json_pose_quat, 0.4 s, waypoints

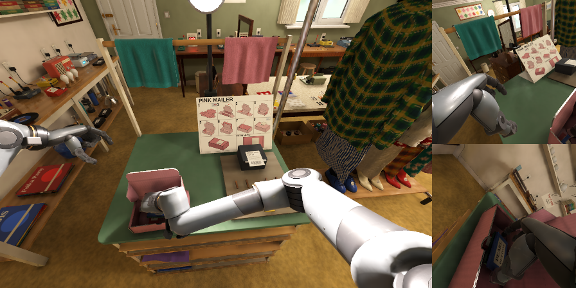R 441 189 839, 33 -3 -94, 23 97 5, 53, tips 15 -1 124, 28 93 125, 6 45 64, -14 42 57. L 546 339 1073, 3 -37 -93, -95 26 -14, 40, tips 17 -7 124, 27 -85 125, 6 -44 75, -13 -40 67. Base. Head -6 43. Camera 133 -8 1454, 73 -7 -68, -10 -100 0
{"right": {"position": [0.441, 0.189, 0.839], "rotation": [0.166, 0.120, 0.979, 0.007], "gripper": 0.053, "thumb": [0.015, -0.001, 0.124], "index": [0.028, 0.093, 0.125], "middle": [0.006, 0.045, 0.064], "ring": [-0.014, 0.042, 0.057]}, "left": {"position": [0.546, 0.339, 1.073], "rotation": [0.098, 0.585, -0.789, 0.160], "gripper": 0.040, "thumb": [0.017, -0.007, 0.124], "index": [0.027, -0.085, 0.125], "middle": [0.006, -0.044, 0.075], "ring": [-0.013, -0.040, 0.067]}, "base": [0.000, 0.000, 0.000], "head": [-0.099, 0.750]}

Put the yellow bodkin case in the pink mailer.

{"right": {"position": [0.442, 0.190, 0.839], "gripper": 0.062, "thumb": [0.016, -0.007, 0.124], "index": [0.029, 0.098, 0.125], "middle": [0.006, 0.045, 0.070], "ring": [-0.014, 0.040, 0.063]}, "left": {"rotation": [0.099, 0.587, -0.787, 0.161], "gripper": 0.041, "thumb": [0.017, -0.008, 0.124], "index": [0.027, -0.086, 0.125], "middle": [0.006, -0.044, 0.076], "ring": [-0.013, -0.040, 0.066]}, "base": [0.000, 0.000, 0.001], "head": [-0.097, 0.750]}
